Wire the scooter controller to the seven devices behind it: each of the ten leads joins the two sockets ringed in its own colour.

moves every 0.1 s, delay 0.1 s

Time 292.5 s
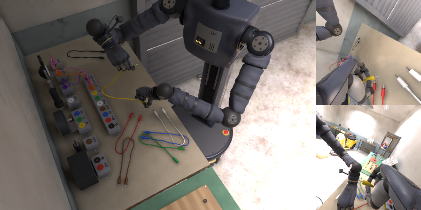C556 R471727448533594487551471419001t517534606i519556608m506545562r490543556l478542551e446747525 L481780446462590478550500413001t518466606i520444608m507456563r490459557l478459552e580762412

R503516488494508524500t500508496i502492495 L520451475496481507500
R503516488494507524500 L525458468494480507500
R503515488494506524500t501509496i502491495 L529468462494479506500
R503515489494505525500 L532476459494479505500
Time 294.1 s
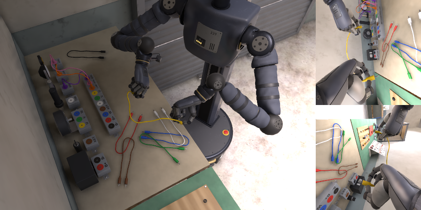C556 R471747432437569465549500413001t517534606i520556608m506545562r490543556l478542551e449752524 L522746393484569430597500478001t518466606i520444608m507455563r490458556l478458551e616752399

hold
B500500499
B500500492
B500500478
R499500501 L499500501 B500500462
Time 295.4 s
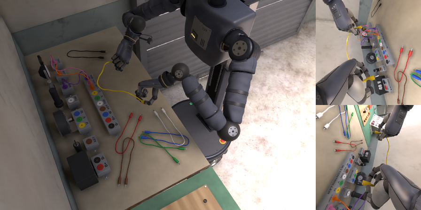C556 R447747476429569491513500401001t517534606i520556608m506545562r490543556l478542551e461752567 L480747422459569441582500443001t518466606i519444608m507455563r490457556l478458551e572753391

B500500475
R502499498 L502500498 B500500490
hold
R501500498
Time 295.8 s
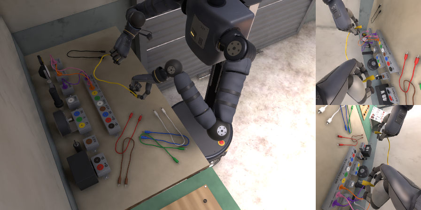C556 R445746484428569495506500400001t517534606i520556608m506545562r490543556l478542551e466752577 L474747428455569443578499438001t519466606i519444608m507455563r490457556l478458551e561753391

hold
hold
hold
R496503498 L495502503
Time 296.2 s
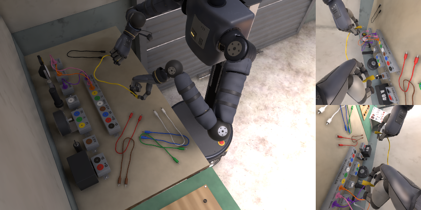C556 R445747484428569495506500400001t517534606i520556608m506545562r490543556l478542551e465752576 L474747427455569443578500438001t519466606i519444608m507455563r490457556l478458551e562753391

R489508495500500501500 L488506505
R479517492499498504500 L479511509498501502500
R470524489498496509500 L472516514495502504500
R462531486496494516500t503510495i500491495 L466525518491504507500
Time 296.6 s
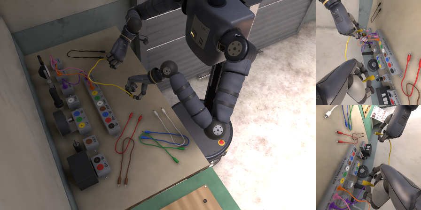C556 R436753480424564492509499400001t517534606i520556608m506545562r490543556l478542551e468754578 L466751431453566442578500437001t519466606i519444608m507455563r490457556l478458551e556756396

R457536484494493522500t503511494i501490494 L464534518488505511500
R459538484494493521500t503513493i502488493 L471541514488505512500
R464538485495493517500t502514492i502487492 L481545510488506512500
R474533489496496511500t502516492i502486491 L490542506490505510500
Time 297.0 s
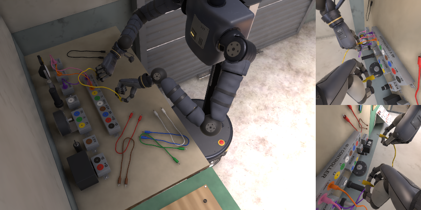C556 R418769472410539480520495402001t518535606i519556608m506545562r490543556l478542551e474761581 L452768437439546435573500431001t519466606i519444608m507455563r490457556l478458551e558765404

R485527494t502516491i503485490 L496535503493504507500
R492518497t502514493i502487492 L498524502496503505500
R496511498t502510496i502491495 L499515501498501503500
R498505499t501507497i501493496 L499508501
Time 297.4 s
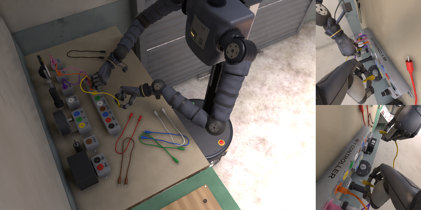C556 R413777470409536479521495402001t518535606i519556608m506545562r490543556l478542551e477764579 L450778438434537435570500429001t519466606i519444608m507455563r490457556l478458551e563769407

hold
hold
hold
hold
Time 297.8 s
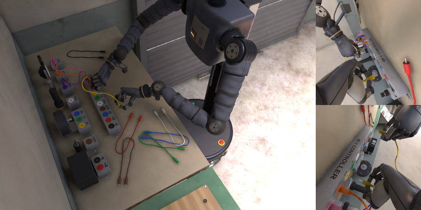C556 R413778470409536478521494402001t519534606i519556608m506545562r490543556l478542551e477765579 L450780438433536435570500429001t519466606i519444608m507455563r490457556l478458551e564770408

hold
R500505500502500499500
R500511500504500499500
R500513500504500499500
R501513499504499498500
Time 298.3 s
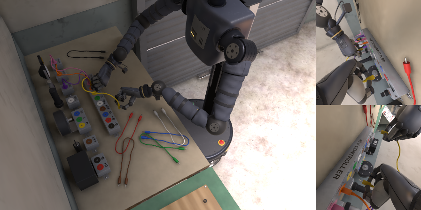C556 R413781470409537480521498402001t519534606i519556608m506545562r490543556l478542551e477765578 L450780438433536435570500429001t519466606i519444608m507455563r490457556l478458551e564770408

R501512499504499498500
R501512500504500499500
R501509500 Lt500492496
R500506500
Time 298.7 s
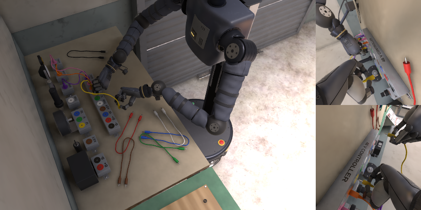C556 R413786470410540481522503402001t519534606i519556608m506545562r490543556l478542551e476764577 L450780438433536435570500429001t519466606i519444608m507455563r490457556l478458551e564770408

R500504500
R500504500
R500504499
R500504499
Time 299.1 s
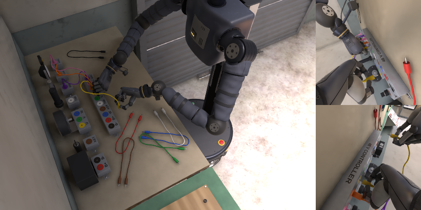C556 R413788470410540482521503402001t518535606i519556608m506545562r490543556l478542551e477765577 L450779438433536435570500429001t518466606i519444608m507455563r490457556l478458551e564770408

R501504501t501509496i502491495
R501505501t501511495i502489494 L500500500
Rt501512494i502488493
Rt502514493i503487492
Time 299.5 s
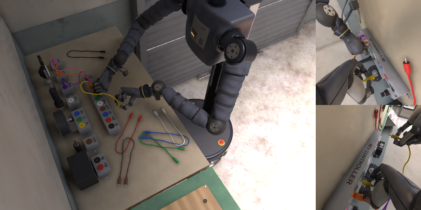C556 R413789470410540481522503402001t517535606i518556608m506545562r490543556l478542551e477765577 L450779438433536435570500429001t518466606i519444608m507455563r490457556l478458551e564770408

Rt502515492i502485490
Rt503515491i500483488
R499502502i503484489
Rt505515492
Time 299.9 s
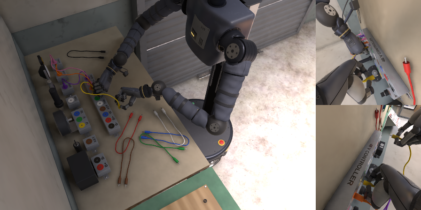C556 R413789470410540481522503402001t516535606i519557608m506545562r490543556l478542551e477765577 L450779438433536435570500429001t518466606i519444608m507455563r490457556l478458551e564770408

hold
hold
hold
hold
